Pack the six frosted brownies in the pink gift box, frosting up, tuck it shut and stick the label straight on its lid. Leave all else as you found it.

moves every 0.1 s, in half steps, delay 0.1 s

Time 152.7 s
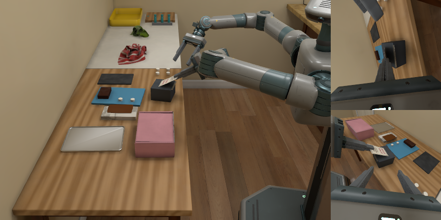C530 R521685697448567447429500570090e642637736 L513689660416550519549586488000e548633568

L490414498
L486406492
L483408478
L480420453502496501500
L480438423502494501500
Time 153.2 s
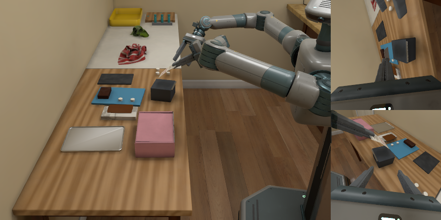C530 R521685697448567447429500570090e642637736 L510672659416550519549586488000e548623565

L476462393502492501500
L477482372499492502500
L477496359500490500500
L478502353500490500500
L478504353500488500500
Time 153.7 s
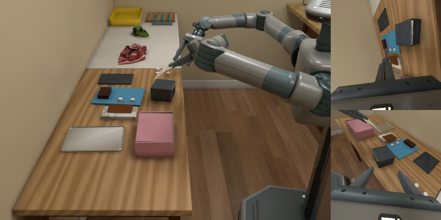C530 R521685697448567447429500570090e642637736 L505666637415550516549587491000e542617548

L479506351498488499500
L478506353498488499500
L478506353498488499500
L478506353500488500500e493498380
L478506353500488500500
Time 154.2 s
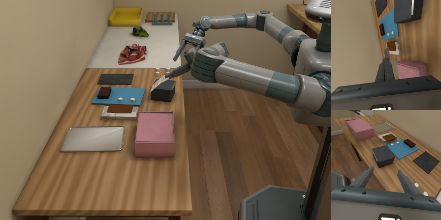C530 R521685697448567447429500570090e642637737 L500668608414550509550587495000e537616524

L479504351500488500500
L480504354500490500500
L479506355500490500500
L479508360500490500500e521508379
L483508372498490499500
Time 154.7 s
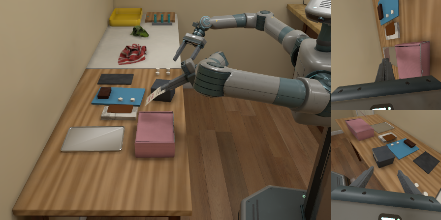C530 R521685697448567447429500570090e642637737 L496669579413550503550587498000e538616498

L486510391498492499500
L489516420500494500500
L493522448500496500500
L496520472
L501512487
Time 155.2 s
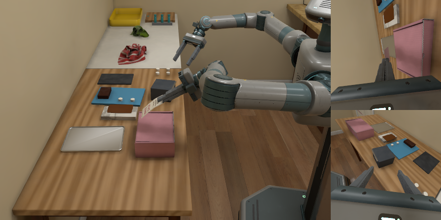C530 R521685697447567447429500570090e642637737 L493672561413550499550587500000e542619479

hold
hold
hold
hold
L503520499
L504540500
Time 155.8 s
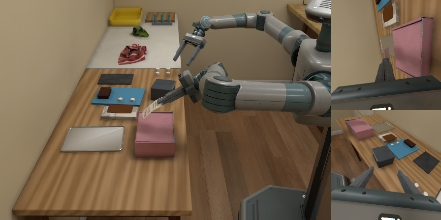C530 R521685697448567447429500570090e642637737 L493673560413550499550587500000e542620479

L506556500
L506558500e488534513
L506554500
L509550499
L513546499
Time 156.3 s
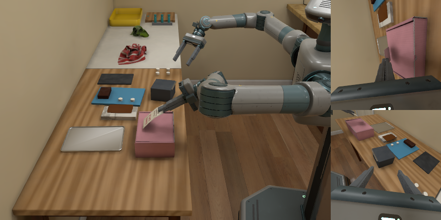C530 R521685697448567447429500570090e642637737 L493684561413550499550587500000e540626480

L519542497
L520540498
L522538498
L520540498
L518540499
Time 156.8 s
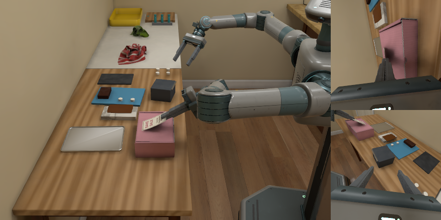C530 R521685697448567447429500570090e642637737 L497693561413550499550587500000e539632482

L514536497
L512532498
L507520499
L505512498
hold
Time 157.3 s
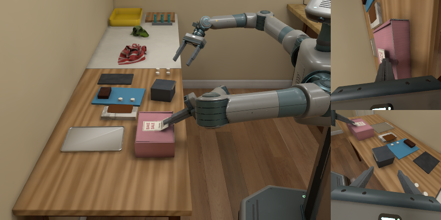C530 R521685697448567447429500570090e642637737 L499699561413550499550587500000e538637483

L503498499500500500514
L501492498
L498488499
L499494497501500498500
hold
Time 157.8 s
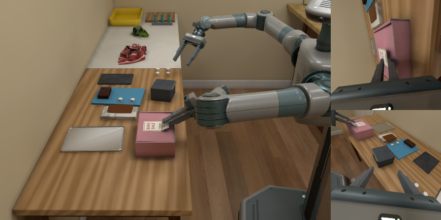C530 R521685697448567447429500570090e642637737 L499699561413550499550587500014e538637484

hold
hold
hold
hold
L522486498e499488508
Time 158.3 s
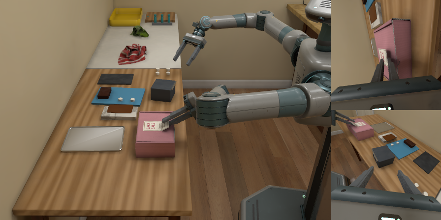C530 R521685697448567447429500570090e642637737 L498698561414550499550587501014e538637483

L538474498
L537462500501500492500
L515456500500500483500
L475462498500500478500
L442474498500500478500
